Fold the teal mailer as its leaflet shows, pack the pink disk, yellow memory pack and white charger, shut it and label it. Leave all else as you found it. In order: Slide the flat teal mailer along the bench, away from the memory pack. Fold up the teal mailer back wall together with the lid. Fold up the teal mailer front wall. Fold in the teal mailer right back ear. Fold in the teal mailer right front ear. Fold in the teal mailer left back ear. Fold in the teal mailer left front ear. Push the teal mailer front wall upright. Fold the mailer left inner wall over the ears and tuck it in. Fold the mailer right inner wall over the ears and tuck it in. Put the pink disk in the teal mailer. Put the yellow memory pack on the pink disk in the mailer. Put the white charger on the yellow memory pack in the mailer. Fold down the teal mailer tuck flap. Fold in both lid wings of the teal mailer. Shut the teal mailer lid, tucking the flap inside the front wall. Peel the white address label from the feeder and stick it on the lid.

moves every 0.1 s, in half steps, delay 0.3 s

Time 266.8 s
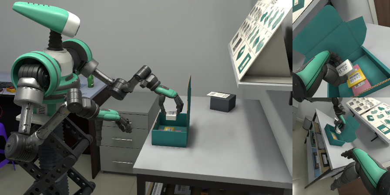C518 R467625525517598513578479559096t515488623i521601626m504606625r488607622l472604603e384635525 L528632601515599498403515519042t515482624i521425625m504425625r487425621l472429609e464624678

hold
hold
L493528505
L488558509500498500500
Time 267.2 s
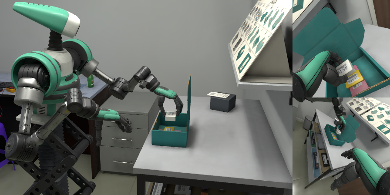C518 R467625525517598513578479559096t515488623i521601626m504606625r488607622l472604603e384635525 L528632601515599497403516519042t514482624i521425625m504425625r487425621l472429609e464624678

L490568508
L496558501
L500544500
L500528500
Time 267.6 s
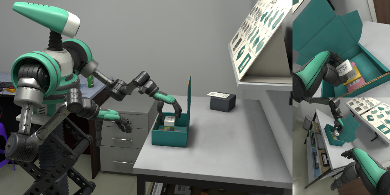C518 R467625525517598513578479559096t515488623i521601626m504606625r488607622l472604603e384635525 L526642602515599497403516518042t514482624i521425625m504425625r487425621l472429609e461628681

L500512500
hold
hold
hold
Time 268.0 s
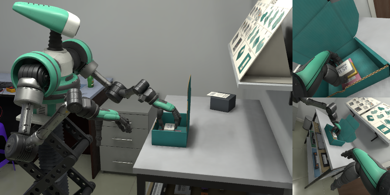C518 R467624525517598513578479559096t515488623i521601626m504606625r488607622l472604603e384635525 L527648602516599497403516518042t514482624i521425625m504425625r487425621l472429609e459630682

L498504501t500491499i500505500m500502500r500501500
L498502501t500499500i500500501m500501500r500501500
L500500500t500501500i500499500m500499500r500499500l500499500
L500496500t500502500i500499500m500498500r500498500l500498500
L500484500t500502500i500498499m500498500r500497500l500497500
L498468501t500503500i500497500m500497500r500497500l500496500
L496444506t500508500i500492500m500492500r500492500l500487500e515480500
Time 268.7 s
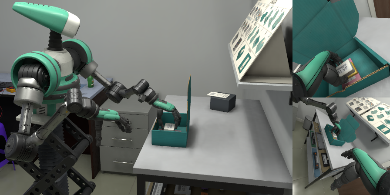C518 R467625525517598513578479559096t515488623i521601626m504606625r488607622l472604603e384635525 L527648602515599497403516518045t514483624i521423626m504424625r487424621l472428609e459630682

L494424513501500502500t500510500i500490500m500490500r500489500l501487500e522472502
L492408518r501491500l501490500
L490410519
L492442512501500502500t501502500l500498500
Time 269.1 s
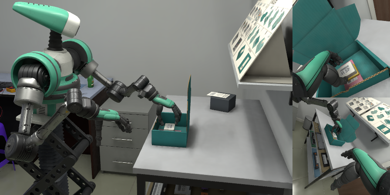C518 R467625525517598513578479559096t515488623i521601626m504606625r488607622l472604603e384635525 L526641602515599497403516518052t514487624i521420625m504420625r487420621l472422610e461628681

L497480503l499497499
L501498502
hold
R505500507500498500500t500503501i500500499m500497500r500497500l500498501 L500492500t500497500i500503500m500503500r500503500l500501500
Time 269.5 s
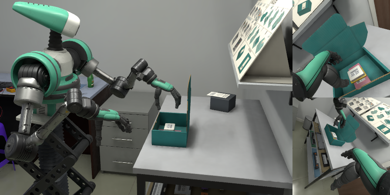C518 R467625525517598513578479559096t515488623i521601626m504606625r488607622l472604603e384635525 L524624606514599497403514518067t514495624i521412625m504412625r488411621l473412610e465622681

R534506532505492496500t500508502i500494500m500492500r500491500l501494503 L503454497t500491500i500509500m500508500r500509500l500506500e524460501
R565512561509484490500t500511501i500492500m500488500r500489500l501492504 L506412493t500488500i500513500m500512500r500512500l500509500e543426500
R581514575513480489500t500512501m500488500r500489500 L508392493499500498500t500488500i500512500m500512500r500512500e545412495
R583516581513480489500t500510500i500492499m500488500r500489500l500494503 L508392493501502497500t500489500i500510500m500511500r500510500l500508499e540410493
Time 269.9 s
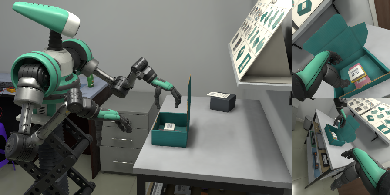C518 R469625527517598513577479560096t515489623i521600626m504605625r488605622l472603603e385635525 L524623606513599497403514518065t515494624i521413625m504413625r488413621l473413610e467619681

R583514579512480487500t500507500i500496500m500499500r500494500l500494503 L513396490500502496500t500492500i500505500m500505500r500505500l500503500e532408494
R583514579512480487500i500498500m500499500r500494500l500494502 L522406489499500492500t500498500i500503500m500504500r500504500l500504500e521416494
R583514579514480486500t500500499i500499500m500498500r500499500l500499500 L541420488496500484500i501500500m500501500l500503500e512440493
R580516578514480486500t500503500i500497500m500495500r500497500l500497501 L556440489493500477500t500496499i500503499m500503499e506466493
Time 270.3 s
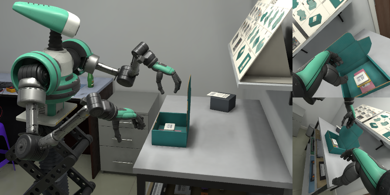C518 R486628543521595524565468568072t515503625i521590626m504590625r488591622l472594607e398637529 L527600604515599498403516519037t515480624i521428625m504428625r488427621l473423609e476599679

R566522569511484489500m500495500 L560464489495500476500t500498500i500501500m500501500l500501500
R548526556506490493500t500506500i500499500m500499500 L556480489496500478500t500495499i500502500m500501500l500501500
R526536544503496497500t500513500i500495500m500497500l500499500 L543506489t501491498i500505499m500502499
R511540532t499500500i500501500m500499500 L529528493t500501500i500499500m500499500
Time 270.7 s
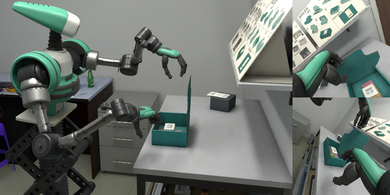C518 R503632560525590537551456574067t515506624i521587626m504588625r488587622l472590609e411638536 L537584602528596495406528518031t515477624i521430625m504431625r488430621l473427609e478590678

R503536518t500497500i500499500 L514536497
R502532510i500501500 L504532500499500498500
R501528504 L500530500
R498524501 L500528500
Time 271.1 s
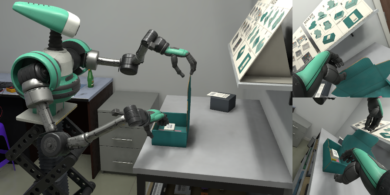C518 R508639569525589539548454574057t515513625i521585626m504586625r488586622l472588609e411640540 L545587600534594494408535518026t516472623i521432625m504431625r488430621l473427609e477592677

R497514499 L500516500
R500510500 L500506500
Rm500496501
hold
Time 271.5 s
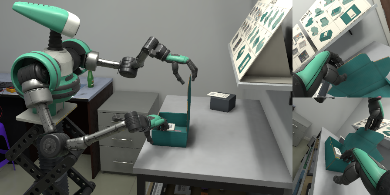C518 R508644569526588540548453574064t515508625i521586626m504588625r488586622l472588609e410641541 L546593600535593494408536518031t515476624i521430625m504430625r488430621l473427609e477595678

Rm499495501
Ri500498499
Rm499494500 Lt500496500i500504500m500505500r500504500l500504500
Ri500498499m500494500
Ri500498500m500493500 Li500504500m500505500r500504500l500505500
Lt500497500i500504500m500505500r500504500l500505500
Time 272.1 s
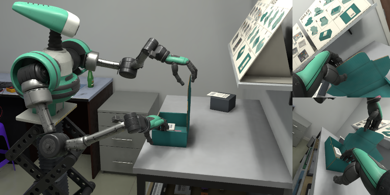C518 R508644569526588540548452574064t515508625i521586625m504588625r488586622l472588609e410641541 L546593600535593494408536518031t515476624i521430625m504430625r488430621l473427609e477595678

Lt500497500i500504500m500505500r500504500l500505500
Rm500493501 Lt500497500i500504500m500505500r500504500l500505500
Rm500492501 Lt500497500i500504500m500505500r500504500l500505500
Lt500497500i500504500m500505500r500504500l500506500
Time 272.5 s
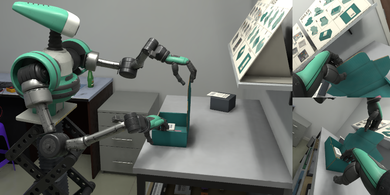C518 R508644570527588540548452574063t515508625i521586625m504588625r488586622l472588609e410641542 L546593600535593494408536518021t515472624i521435625m504437625r488435621l473434609e477595678

Ri500498501 Lt500496500i500504500m500505500r500504500l500506500
Rm501492500 Li500504500m500505500r500504500l500501500
Rm501491500 Lt500496500i500504500m500505500r500504500
Lt499496500i500504500m500505500r500504500
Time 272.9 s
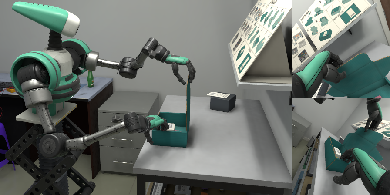C518 R508644570527588540547452574063t515508625i521585625m504587626r488586622l472588609e410641542 L546593600535593494408536518011t515468624i521441625m504444625r488441621l472441610e477595678

Lt499496500i500505500r500505500
Ri500499500 Lt500496500i500505500m500501499r500505500
Rm500491499 Lt500499500i500501500m500502499r500505500l500501500
Lt501491497i500503498m500504498r500501499
